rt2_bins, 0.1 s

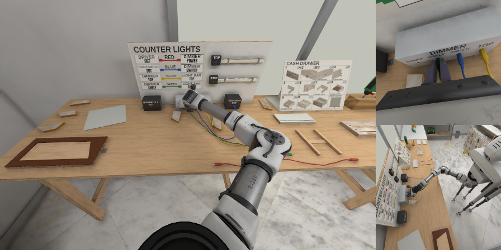R 958 -63 41, 74 -2 -68, -3 -100 0, 10. Base. Head -4 41. Camera 255 -6 505, 75 -5 -66, -7 -100 0

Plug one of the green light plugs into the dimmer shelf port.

0 129 128 128 128 128 128 255 128 128 128 128 128
